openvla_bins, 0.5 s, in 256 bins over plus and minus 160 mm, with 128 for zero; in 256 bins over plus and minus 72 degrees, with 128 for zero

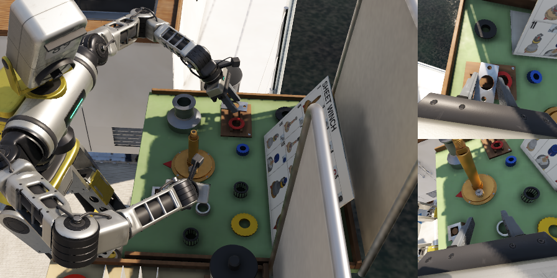R -46 134 1377, 8 2 100, 99 13 -8, 59. L 84 -114 1625, 55 62 55, -16 73 -66, 41. Base. Camera 1184, 3 -67 -74

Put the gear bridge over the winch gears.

128 184 74 120 135 139 138 108 134 78 127 151 153 72 128 128 128
